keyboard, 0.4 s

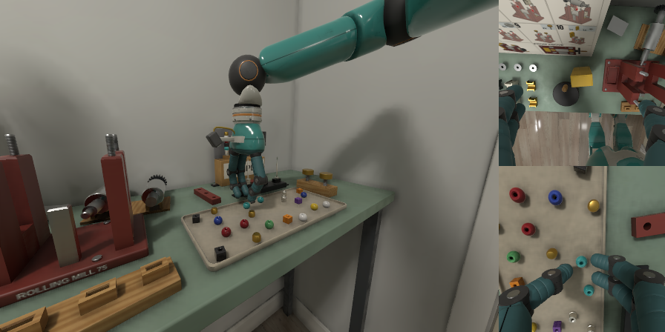R -6 124 347, -1 100 0, -57 -1 82, 20, tips 0 -19 145, 12 18 146, -12 18 146. L -421 -136 124, 0 100 0, 83 0 56, 126, tips 0 75 145, 12 -74 147, -12 -74 147. Base. Head -34 10. Camera 944, 0 18 98, 100 0 0

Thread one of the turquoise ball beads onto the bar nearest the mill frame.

R> d2 f17 s1 l1 x16 thumb 0 11 -4 index 0 -7 -2 middle 0 -7 -2
